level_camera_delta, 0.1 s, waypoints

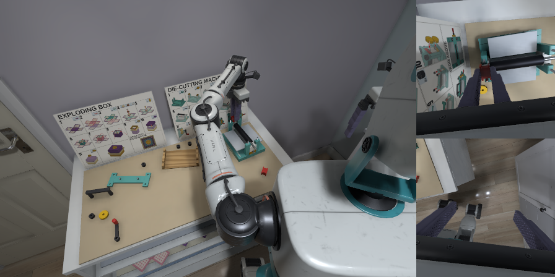R 511 528 499, 0 100 0, 100 0 -1, 128. L 90 656 759, -1 100 0, 42 0 -91, 21. Base. Camera 784, -4 73 69, 100 6 0

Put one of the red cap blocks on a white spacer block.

R499501499500500501500 L500501500500500500479 B500500500
